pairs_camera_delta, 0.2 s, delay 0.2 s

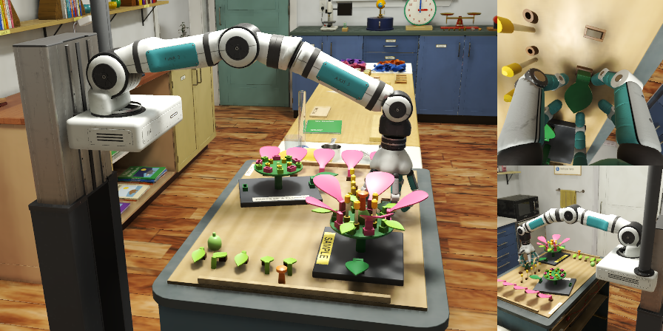R 352 98 1470, -2 95 30, 58 26 -77, 67, tips 0 -42 147, 40 -13 146, 24 33 147, -24 33 146, -39 -13 146. Base. Camera 634, -3 -94 -33

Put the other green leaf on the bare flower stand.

position x=+0 y=+2 z=-1 rotation rx=+0.0 ry=-0.1 rz=-0.1 grip=-14 thumb thumb_x=+0 thumb_y=+8 thumb_z=+0 index index_x=-7 index_y=+2 index_z=+0 middle middle_x=-3 middle_y=-4 middle_z=+0 ring ring_x=+4 ring_y=-5 ring_z=+0 little little_x=+7 little_y=+2 little_z=+0 | base forward=+0 left=+0 turn_left=+0.0
